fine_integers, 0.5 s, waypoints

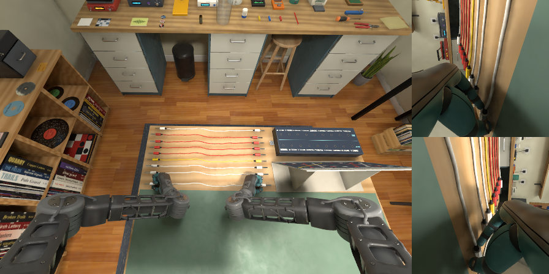R 349 -262 12, -1 -78 -62, 100 -2 1, 11, tips 15 28 124, 15 65 125, 6 44 75, -10 40 67. L 358 249 11, 0 79 -61, -100 1 0, 11, tips 14 -28 124, 15 -64 125, 7 -44 75, -10 -40 66. Base. Head 0 65. Camera 221 0 841, 42 0 -91, 0 -100 0
34875,-26177,1188,16980,16663,-8152,1076,1481,2825,12430,1513,6451,12522,612,4353,7462,-984,4013,6654,35842,24921,1124,-16682,16791,8220,1070,1439,-2810,12430,1500,-6407,12548,651,-4354,7460,-989,-3992,6628,0,0,0,-10,11358

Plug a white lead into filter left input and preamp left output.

34910,-26427,1031,16985,16678,-8138,190,1512,3521,12435,1610,5852,12542,604,4340,7458,-986,4013,6665,35771,25132,1007,-16735,16757,8302,247,1529,-3486,12439,1611,-5827,12548,609,-4358,7387,-966,-3993,6580,-2,-58,-1,13,11350
